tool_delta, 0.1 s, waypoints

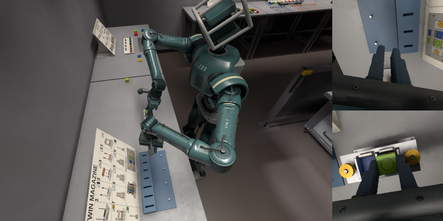R -120 743 668, -35 93 -6, -18 0 98, 29. L -75 747 403, 0 100 -2, -99 1 16, 12. Base. Camera 919, -1 74 67, 100 1 0

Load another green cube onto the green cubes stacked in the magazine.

R500500500500500500495 L501500500499500500500 B500500500
